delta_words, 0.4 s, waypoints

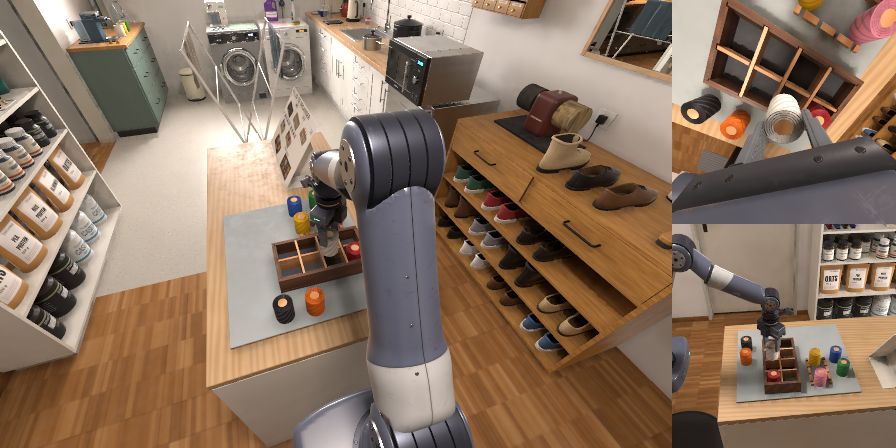R -18 579 543, 0 100 0, 48 0 88, 51. Base. Camera 749, 0 70 71, 100 0 0

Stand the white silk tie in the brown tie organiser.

R right 13 down 6 away 6 tipaway 0 close 7 B500500500
